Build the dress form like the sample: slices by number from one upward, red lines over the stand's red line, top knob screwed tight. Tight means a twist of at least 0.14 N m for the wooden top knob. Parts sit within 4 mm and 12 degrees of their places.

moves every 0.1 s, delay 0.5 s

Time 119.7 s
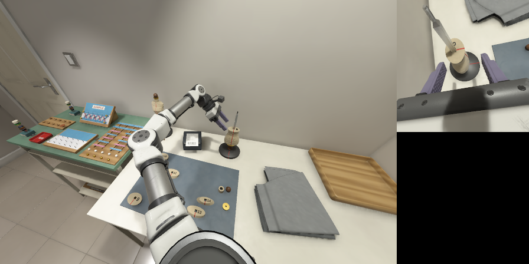C541 R538614390568571481473500404067e461582321 E509540

R456516471500502500500
R456516471
R456516471
R456516471499502500500
R456515471
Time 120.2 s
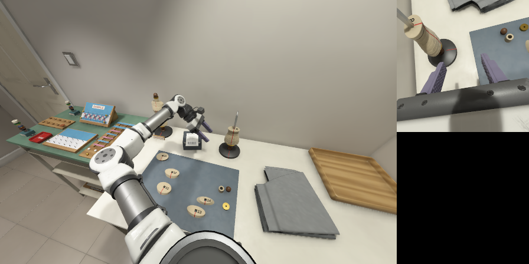C541 R514622374568571479471500404067e440586305 E509540

R456515471
R456515471500502501500e486503466
R456514471e488501467
R456514472
R456515472499501500500
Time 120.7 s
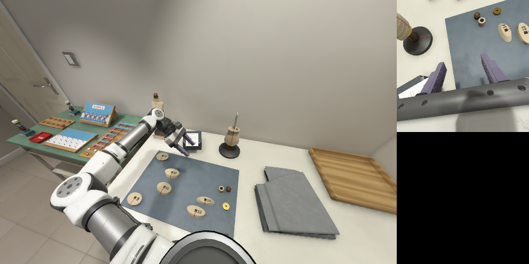C541 R490631358568570478468500405067e427592286 E509540

R455515472499502500500
R455514471500502500500
R456514471
R456514472500502500500e496493478
R456515472e496486482
